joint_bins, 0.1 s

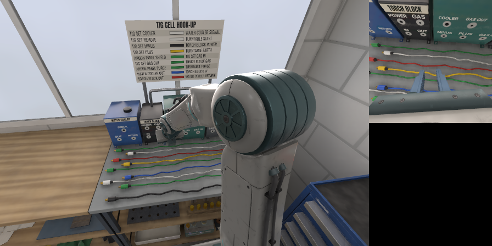R joints 1 10 17 122 -19 20 24, 544 112 149, 49 7 -87, 13 -99 0, 26. Torso joints 477. Base. Head -11 37. Camera 9 134 653, 79 -15 -60, -18 -98 0

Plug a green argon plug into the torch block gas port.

127 128 128 128 127 128 129 60 128 128 128 128 128 128
